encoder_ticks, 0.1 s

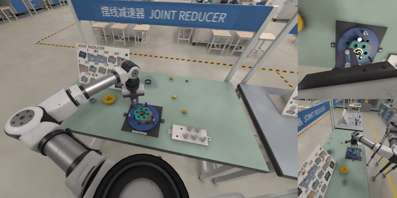R joints -59 91 88 117 88 91 122, 679 5 913, 0 0 -100, 0 -100 0, 15. Torso joints 636. Base. Head -9 49. Camera 247 -12 1425, 65 -10 -75, -15 -99 0
1377,3086,3047,3375,3051,3087,3441,15,636,0,0,2048,1951,2602

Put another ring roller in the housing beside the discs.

1375,3084,3050,3377,3055,3084,3440,0,636,0,0,2048,1951,2602
